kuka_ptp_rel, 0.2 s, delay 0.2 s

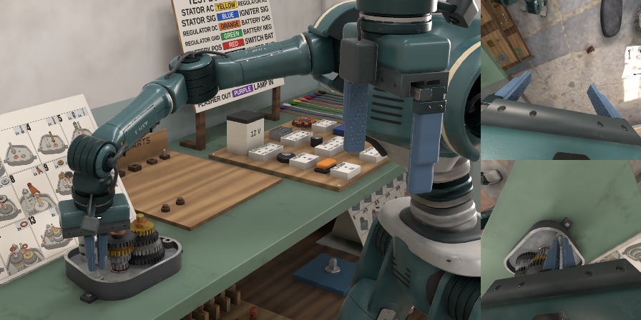R joints 81 11 -99 55 -98 83 -45, 577 -113 66, 1 -17 -98, 100 2 0, 7. L joints 0 124 13 93 125 -99 10, 363 447 417, 0 0 -100, 0 100 0, 110. Torso joints 455. Base. Camera 696 994 635, -31 -89 -33, -95 33 0

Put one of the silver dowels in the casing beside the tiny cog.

R: PTP_REL {A1 -0.29, A2 -0.17, A3 -0.09, A4 -0.36, A5 -0.11, A6 -0.28, A7 -0.10}
R: GRIP(0.5)
